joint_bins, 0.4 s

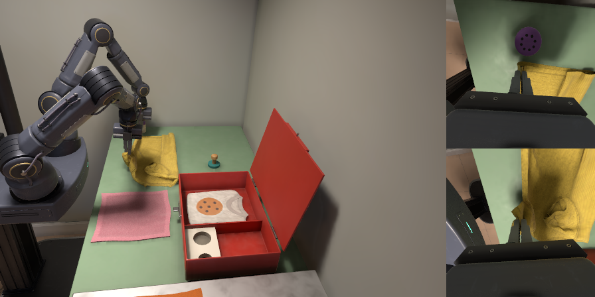R joints -20 54 33 101 -43 60 -11, 338 86 94, -9 0 -100, 100 0 -9, 3. L joints -7 33 -41 112 2 36 61, 369 368 45, -7 0 -100, 100 0 -7, 3. Torso joints 486. Base. Camera 493 -1103 815, 18 84 -51, 98 -16 7

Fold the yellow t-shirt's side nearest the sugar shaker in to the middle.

148 155 138 71 151 176 83 4 127 161 127 81 125 190 142 1 128 128 128 128
